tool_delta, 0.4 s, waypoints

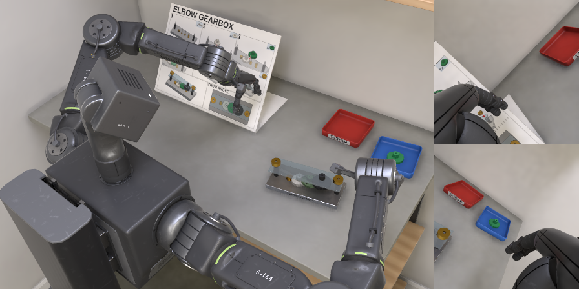R 271 878 743, -7 99 11, 62 -4 78, 81, tips 13 -11 103, 20 89 104, 5 90 105, -8 34 56, -18 33 50. L 7 897 1122, 0 100 0, -66 0 -75, 81, tips 13 11 103, 20 -89 104, 5 -90 105, -8 -33 56, -18 -33 50. Base. Camera 1909, -6 69 73, 100 8 0

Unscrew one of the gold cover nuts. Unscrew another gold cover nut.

R552555549505504457500t500500500i500500500m500500500r500500500l500500501 L500500500t500500500i500500500m500500500r500500499l500500500 B500500500
